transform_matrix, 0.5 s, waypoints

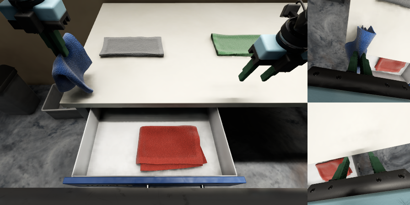R 502 -281 909, 16 0 -99, 0 -100 0, 53. L 550 254 955, 1 0 -100, -1 -100 0, 9. Base. Head 0 56. Camera 213 0 1205, 56 0 -83, 0 -100 0
right matrix: 0.987 0.003 0.162 0.502 0.002 -1.000 0.003 -0.281 0.162 -0.003 -0.987 0.909; gripper: 0.053
left matrix: 1.000 -0.013 0.006 0.550 -0.013 -1.000 0.004 0.254 0.006 -0.004 -1.000 0.955; gripper: 0.009
base: 0.000 0.000 0.000
head: 0.001 0.976

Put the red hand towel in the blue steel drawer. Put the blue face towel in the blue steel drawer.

right matrix: 0.987 0.003 0.163 0.503 0.002 -1.000 0.003 -0.281 0.163 -0.003 -0.987 0.910
left matrix: 1.000 -0.003 -0.003 0.421 -0.003 -1.000 0.002 0.110 -0.003 -0.002 -1.000 0.954; gripper: 0.006
head: 0.003 0.977
